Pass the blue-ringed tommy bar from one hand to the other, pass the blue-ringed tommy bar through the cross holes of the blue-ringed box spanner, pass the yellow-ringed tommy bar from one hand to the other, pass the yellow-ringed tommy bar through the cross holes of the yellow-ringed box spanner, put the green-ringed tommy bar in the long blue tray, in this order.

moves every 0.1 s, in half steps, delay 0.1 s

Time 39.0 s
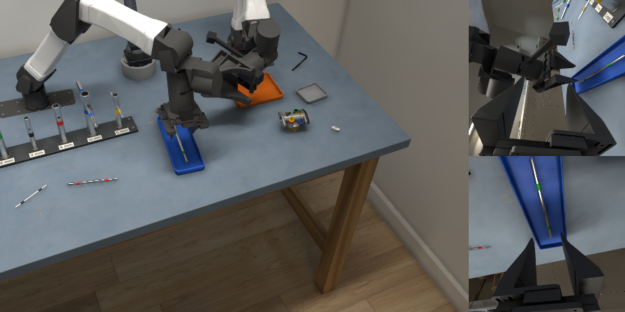C545 R478729495508598482594499535058 L491705514433513427502599516075

R446410484
R450426488
R464448493
R480470498
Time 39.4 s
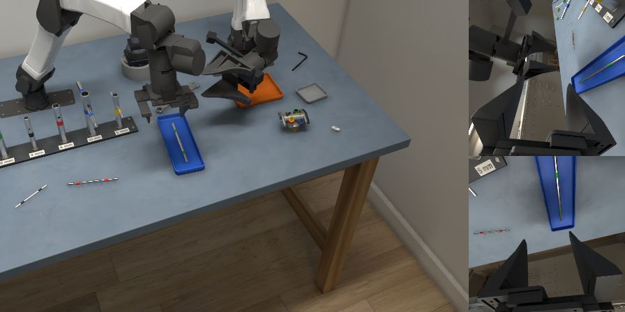C545 R469714493508598482594499534075 L491705514433513427502599516075

R492484499
hold
hold
hold
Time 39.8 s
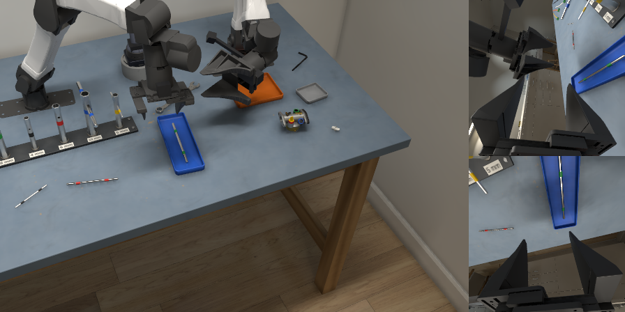C545 R467713493507598482594499534075 L491705514433513427502599516075

hold
hold
hold
hold
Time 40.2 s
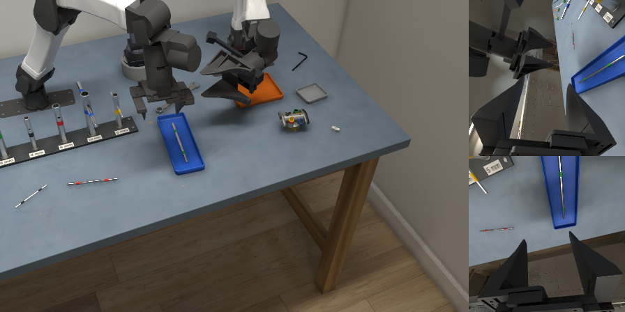C545 R467713493507598482594499534075 L491705514433513427502599516075

hold
